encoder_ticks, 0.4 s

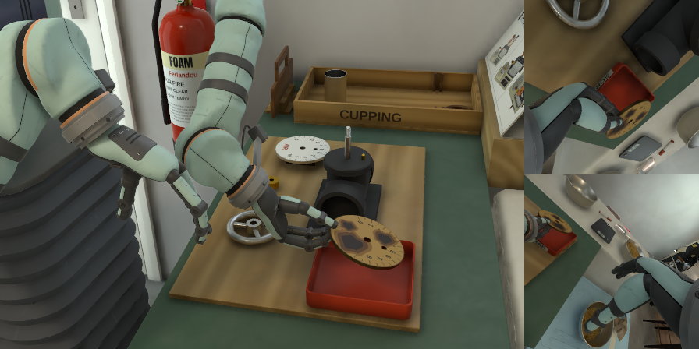R joints 31 32 -20 131 76 -139 97, 428 -179 236, 0 0 -100, 100 0 0, 81, tips 13 -10 103, 18 89 104, 3 90 105. L joints 85 17 -113 82 57 -80 -33, 550 42 102, 98 17 -11, 11 1 99, 0, tips 13 -33 104, 16 -45 105, 4 -45 104. Torso joints 312. Base. Camera 742 -618 599, -35 79 -51, 92 38 -5
2397,2412,1819,3539,2916,463,3149,81,13,-10,103,18,89,104,3,90,105,3020,2236,768,2986,2697,1140,1673,0,13,-33,104,16,-45,105,4,-45,104,312,0,0,2048

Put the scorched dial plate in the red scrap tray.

2397,2412,1819,3539,2915,464,3148,81,13,-10,103,18,89,104,3,90,105,3017,2234,767,2982,2694,1145,1670,0,17,-61,89,16,-28,96,4,-37,100,312,0,0,2048
